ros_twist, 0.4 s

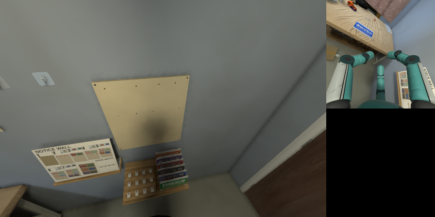R -48 451 447, 7 92 -38, 99 0 16, 37, tips 0 -27 152, 23 14 152, -23 13 152. Base. Head -3 36. Camera 117 -5 945, 80 -5 -59, -6 -100 0

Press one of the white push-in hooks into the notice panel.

twist: {linear: {x: 0.002, y: 0.000, z: 0.000}, angular: {x: 0.00, y: 0.00, z: 0.00}}
gripper: {position: 0.038}
thumb: {thumb_x: 0.000, thumb_y: 0.000, thumb_z: 0.000}
index: {index_x: 0.000, index_y: 0.000, index_z: 0.000}
middle: {middle_x: 0.000, middle_y: 0.000, middle_z: 0.000}
cmd_vel: {linear: {x: 0.000, y: 0.000}, angular: {z: -0.632}}
head: {pan: 0.00, tilt: 0.00}
